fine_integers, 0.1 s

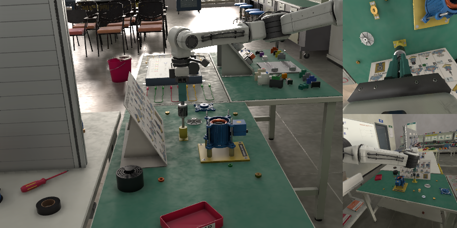R 868 -279 904, 0 0 -100, 1 100 0, 9. Base. Camera 917 1109 1369, 0 -93 -36, -100 2 -5
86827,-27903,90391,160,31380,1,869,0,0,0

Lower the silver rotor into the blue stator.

85352,-25979,95601,152,31379,-5,0,-2,-12,3
